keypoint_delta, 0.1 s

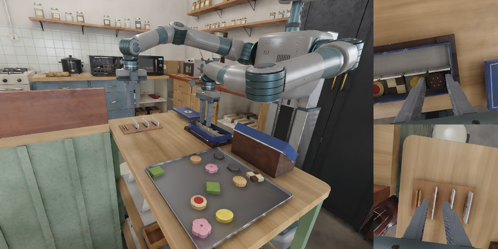R -248 233 856, 0 100 0, 86 0 52, 30. L 106 305 847, 0 100 0, -51 0 86, 41. Base. Camera 345, 2 35 94, 100 -5 0

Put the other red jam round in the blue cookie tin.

R500500500500500500500500500 L499467489 B500500500
